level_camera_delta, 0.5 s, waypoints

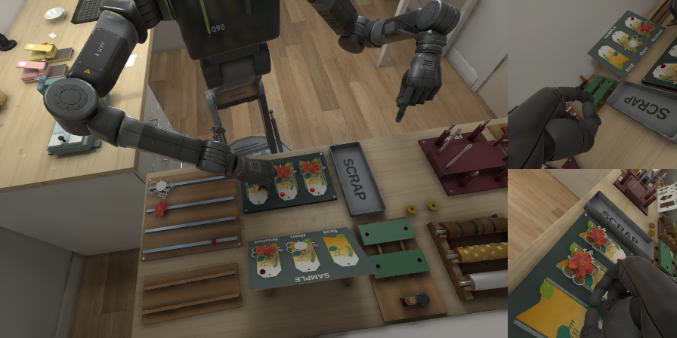R -43 712 370, 0 100 0, 99 0 16, 0, tips 17 36 106, 18 57 108, 7 44 68, -10 41 61, -22 40 55. L 358 585 515, -9 96 -26, 29 28 91, 0, tips 33 -78 94, 29 -110 122, 6 -40 64, -10 -38 59, -22 -38 55. Base. Camera 747, -8 86 50, 100 9 0

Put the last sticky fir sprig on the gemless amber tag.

R505514505500500500502t500502499i500499499m500500500r500500500l500500500 L499500500500501500500t500500500i500500500m500500500r500501501l501501501 B501500500
